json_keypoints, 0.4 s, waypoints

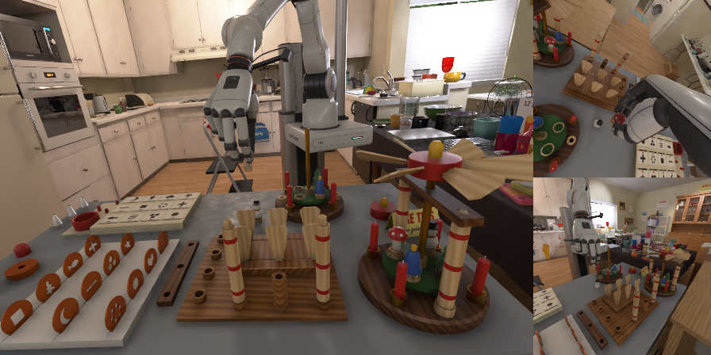R 510 -394 200, -12 5 -99, 86 -49 -13, 23, tips 21 44 177, 33 89 178, 9 88 179, -14 60 80, -31 60 72. Base. Camera 1154 -481 371, -92 19 -35, 23 97 -8
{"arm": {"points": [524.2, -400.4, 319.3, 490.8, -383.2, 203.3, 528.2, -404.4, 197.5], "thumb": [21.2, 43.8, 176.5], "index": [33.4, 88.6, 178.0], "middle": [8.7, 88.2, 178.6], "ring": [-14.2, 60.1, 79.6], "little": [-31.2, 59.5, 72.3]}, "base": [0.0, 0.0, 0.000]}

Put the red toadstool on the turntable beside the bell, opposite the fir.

{"arm": {"points": [523.9, -352.8, 308.3, 494.5, -343.3, 191.4, 521.7, -351.6, 187.4], "thumb": [21.5, 56.6, 173.4], "index": [32.6, 83.8, 176.4], "middle": [8.5, 81.2, 176.1], "ring": [-14.7, 60.0, 79.8], "little": [-30.3, 58.7, 72.2]}, "base": [0.0, -0.1, 0.000]}
